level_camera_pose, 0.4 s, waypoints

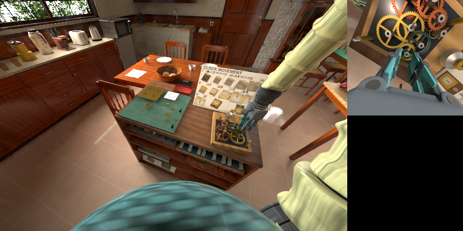R 413 517 426, 0 100 -1, -1 1 100, 26. Base. Camera 606, 0 71 70, 100 0 0
R603629356500600499499501600026 B500500500

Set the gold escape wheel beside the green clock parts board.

R603631356499600499499501600026
